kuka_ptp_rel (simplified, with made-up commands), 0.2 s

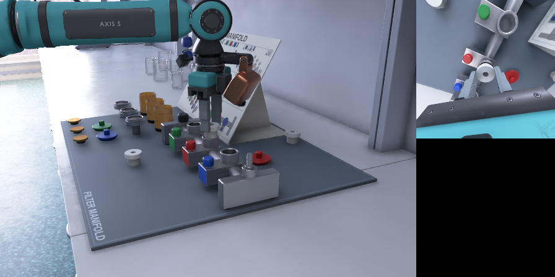R joints 15 26 63 0 90 37, 887 -220 114, 0 0 -100, 78 62 0, 39. Base. Camera 571 -1005 391, 34 87 -35, 93 -37 -2

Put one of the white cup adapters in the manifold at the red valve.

PTP_REL {A1 -0.02, A2 0.03, A3 0.45, A4 0.00, A5 -0.47, A6 0.02}
GRIP(29.6)
